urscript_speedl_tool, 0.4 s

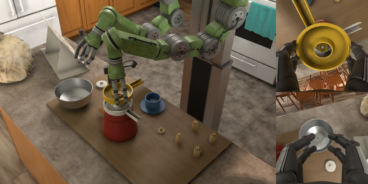R -295 808 1274, -56 77 -30, -47 0 88, 30, tips 19 -23 147, 18 22 147, -18 23 147, -18 -23 147. L -100 812 1021, 1 100 0, 28 0 -96, 123, tips 19 73 145, 18 -66 148, -18 -66 148, -18 71 146. Base. Camera 1057, -1 63 78, 100 1 0

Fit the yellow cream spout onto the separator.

speedl(in_tool([0.000, 0.000, 0.000, 0.00, 0.00, 0.00]), a=5) # right
rq_move(195) # right
set_thumb([0.000, 0.000, 0.000]) # right
set_index([0.000, 0.000, 0.000]) # right
set_middle([0.000, 0.000, 0.000]) # right
set_ring([0.000, 0.000, 0.000]) # right
speedl(in_tool([0.000, 0.000, 0.048, -0.01, 0.00, -0.04]), a=5) # left
rq_move(37) # left
set_thumb([0.000, 0.000, 0.000]) # left
set_index([0.000, 0.000, 0.000]) # left
set_middle([0.000, 0.000, 0.000]) # left
set_ring([0.000, 0.000, 0.000]) # left
set_base([0.000, 0.000, 0.000])
